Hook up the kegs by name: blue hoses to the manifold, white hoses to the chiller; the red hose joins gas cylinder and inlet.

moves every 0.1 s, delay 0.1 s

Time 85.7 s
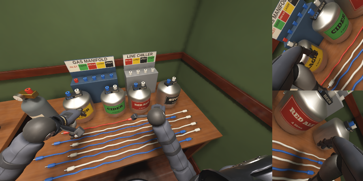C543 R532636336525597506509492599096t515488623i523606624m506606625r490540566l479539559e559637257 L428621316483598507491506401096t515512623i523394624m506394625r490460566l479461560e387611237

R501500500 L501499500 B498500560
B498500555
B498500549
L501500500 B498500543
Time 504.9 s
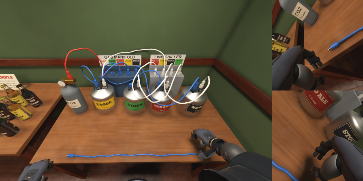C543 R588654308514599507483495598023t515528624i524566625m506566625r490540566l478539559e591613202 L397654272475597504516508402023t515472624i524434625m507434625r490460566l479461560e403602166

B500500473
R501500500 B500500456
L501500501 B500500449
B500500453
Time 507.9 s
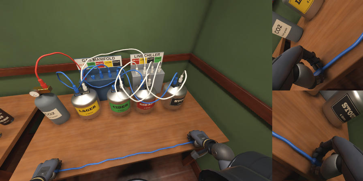C543 R589667313514599508481495598016t515531625i524562625m506562625r490540566l478539559e590617207 L398667276475597504514508401016t515469625i524438625m507439626r490460566l479461560e406610171

Rt500500499i500496500m500501500 L500501500t501496499i500501500m499502499l500500499
Rt501507498i499499500m500498499r500500499 Lt501487496i499504498m499505497r500500498l500500498
Rt501515495i499496498m500494497r500500497l501501498 Lt502479493i498507497m500509496r500500497l501500497
Rt502521493i498493497m500491496 Lt502479493i498509497m500509496r500500497
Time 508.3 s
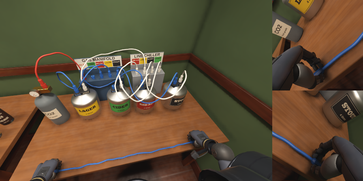C543 R589668313514599508481495598014t515532624i524561626m506561625r490540566l478539559e590617207 L398667276475597504514508401013t515467624i524439625m506440625r490460565l478461559e406610171

Rt502520493i498491497m499490496r500500497l501500497 L500500500t502481493m500510496r500500497l501499497
Rr500500497l500500498 Lr500500497
Rr500500497l500500498 Lr500500497l500500498
Rr500500497l500500498 Lr500500497l500500498
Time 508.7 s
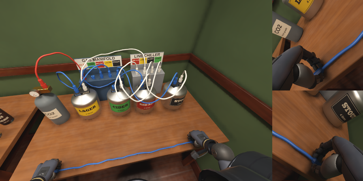C543 R589668313514599508481495598012t515534624i523561625m506561625r490540562l479540556e590617207 L398667276475597504514508401012t515466624i523439625m507440625r490460561l479460555e406610171

Rr500500497l500501498
Li499510496r500499497l500499498
Rr500501497l500501498
Rt501513496i500493497m500493497l500501498
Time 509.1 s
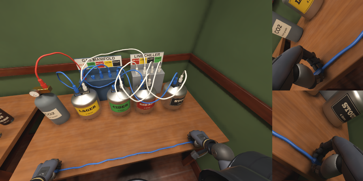C543 R589668313514599508481495598012t515534624i523561625m505561625r490540559l479541554e590617207 L398667276475597504514508401012t515466624i523439625m507440625r490460559l479460553e406610171

R500499500t501514496l500501498 L500499500t501480493r499499499l500499498
R499494501r499501499 L502494501t501479492
R497486502t501515495 L504486503i498510496m499511495r500499499
R493474503500500502500r499502499 L505476506501499497500t502479492r500499499
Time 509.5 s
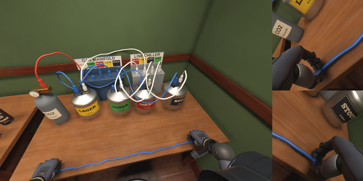C543 R589666313514599508481495598013t515533624i524560625m506561625r490542556l478542551e590617207 L398666276475597504514508401012t515466624i524440625m507440625r490458557l478458551e406610171

R491464504499499505500 L506468508503497493500
R492461506499498511500 L506465509504495490500
R493462507499498515500e522493513 L506465511505493487500
R494462507499499517500 L505465513506492486500
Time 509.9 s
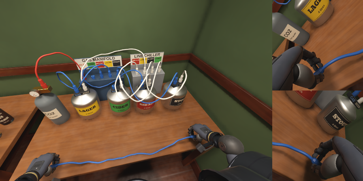C543 R585651316502600507480493598012t515533624i524560625m506561625r490543556l478542551e596615210 L401652280486599508520510403012t515466624i524440625m506440625r490458556l478458551e403608172

R493461509499499518500 L503466515507492486500
R492461511500500518500 L501467517507492487500
R492461512501501517500 L501469519507492487500e494508516
R491462513501503517500t501516495i498493498m500492496 L501469522508491487500e496511519
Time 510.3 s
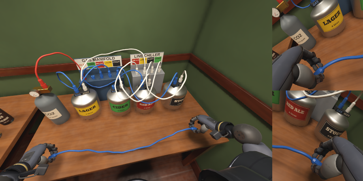C543 R580634320476597507482489598012t515533624i524560625m506561625r490543556l478542551e604613217 L403637287505598518535515407012t515466624i524440625m506440625r490458556l478458551e401610177

R491462515502504517500 L501470523508491488500e498513522
R491464516502505516500 L501471523508491488500e500515525
R490465518502505516500m500492497 L501472523509490489500e502516527
R489466519503506516500 L501472524509490489500e503516529
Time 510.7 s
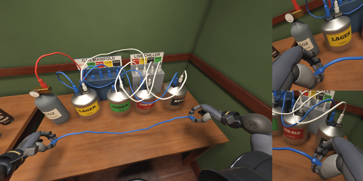C543 R575617326454588512492483598012t515533624i523561625m506560625r490543556l478542551e606615225 L404624298520593531550518415012t515466624i524440625m506440625r490458556l478458551e400616187

R488467520504508515500 L503472525509490489500
R487468521504509514500 L504473525509489490500
R486470522504510514500 L505473525509489491500
R486473523504511513500 L508474525510489491500
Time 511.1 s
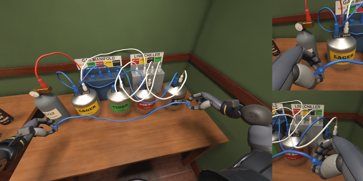C543 R570603335439577521505478597012t515533624i523561625m506561625r490543556l478542551e606618235 L406613308527585545564519426012t515466624i524440625m506440625r490458556l478458551e402623201

R485475524504511512500 L510475525510489491500
R484477525504512512500 L511475525510488492500
R484480525504513512500 L513476525509488493500
R483482525504514512500 L515479525509488493500
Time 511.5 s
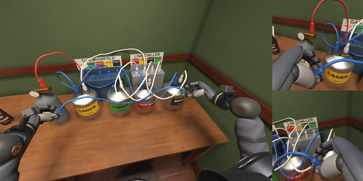C543 R562591347430561538529476592012t515533624i523561625m506561625r490543556l478542551e603622247 L410600321527572564580520443012t515466624i524440625m506440625r490458556l478458551e408629218

R482483525504514511500e469517531 L515481526510488493500
R481485524504514510500 L516483528510487493500
R480486522504515510500 L516486530510487494500e524501533
R479487521504515510500 L516490531510487494500e510496528
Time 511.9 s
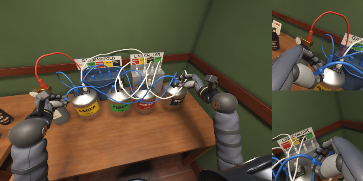C543 R555584357431548554549477584012t515533624i523561625m506561625r490543556l478542551e591629260 L416592332522561576590518460012t515466624i524440625m506440625r490458556l478458551e421632236

R477488519504515509500 L514493532510487494500e504493526
R474489515503515509500e449508520 L512496533510486495500e502491525
R472490510503516509500e458504515 L511500534509486495500e502490526
R472492502503516508500e467502509 L510503534509486495500t501479492r500499500e502489526
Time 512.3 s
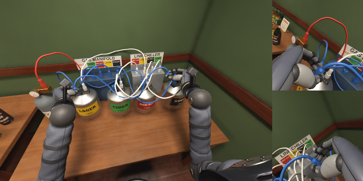C543 R544577367440534573572482567012t515533624i523561625m506561625r490543556l478542551e570634271 L423588349508546589598514484012t515466624i524440625m506440625r490458556l478458551e424629248

R472493495503516508500e471502505 L509504534510486495500e502487527
R473494489503516509500e473501502 L508505533510486496500e502485528
R475496485503516508500e477500502 L507506532509487496500e503483530
R479497485503514507500e483499503 L505506529508488496500e506483528
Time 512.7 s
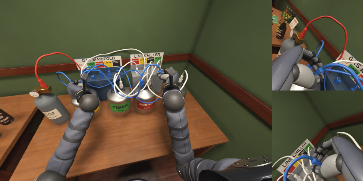C543 R532574364456524587588490547012t514533624i523561625m506561625r490543556l478542551e556634274 L426590364491533594599508507012t515466624i524440625m506440625r490457556l478458551e425624260

R483497488503511506500t502519494i499491497m500490496e487498504 L505505524506490497500e512487522
R489498492502508504500t502521492i498490496m499489495e492498505 L504503517504494498500e511492515
R494500494501505503500m499489495e497499505 L503502511
Re500499503 L501501505
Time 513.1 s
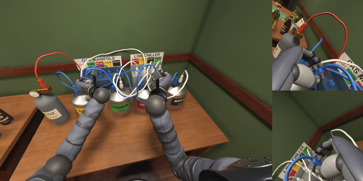C543 R526573360468517593594496533012t514534624i523560625m506561625r490543556l478542551e550633275 L427591373480525595598504520012t514466624i524440625m506440625r490457556l478458551e429618270

R499499499
Rt502517494i499491497m500490496 L500499500
R500500500t501514496i499493498m500492497
L500500500
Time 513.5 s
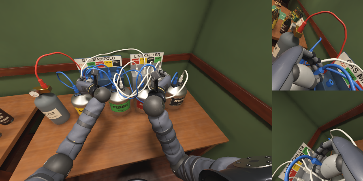C543 R525573359469517594595497532012t514534624i523560625m506561625r490543556l478542551e550633276 L427592374480526595598503520012t514466624i524440625m506440625r490457556l478458551e429617271

Ri499493498
Rt502515495
hold
hold
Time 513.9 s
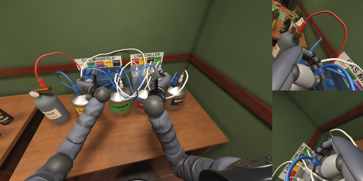C543 R525573360469517593595497532012t514533624i523560625m506561625r490543556l478542551e550633276 L427592375480526595598503520012t514466624i524440625m506440625r490457556l478458551e429617271

hold
hold
hold
hold
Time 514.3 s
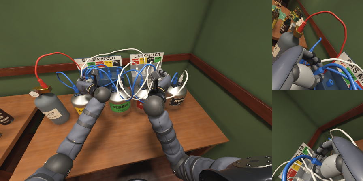C543 R525573360469517593595497532012t514533624i523560625m506561625r490543556l478542551e550633276 L427592375480526595598503520012t514466624i524440625m506440625r490457556l478458551e429617271

hold
hold
hold
hold
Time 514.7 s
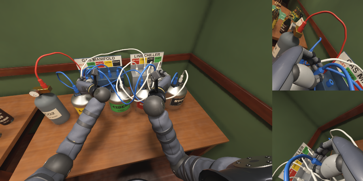C543 R525573360469517593595497532012t514533624i523560625m506561625r490543556l478542551e550633276 L427592375480526595598503520012t514466624i524440625m506440625r490457556l478458551e429617271

hold
hold
hold
hold
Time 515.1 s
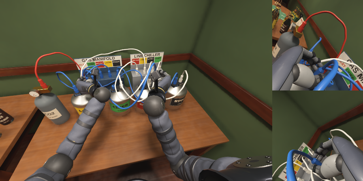C543 R525573360469517593595497532012t514533624i523560625m506561625r490543556l478542551e550633276 L427592375480526595598503520012t514466624i524440625m506440625r490457556l478458551e429617271

hold
hold
hold
hold
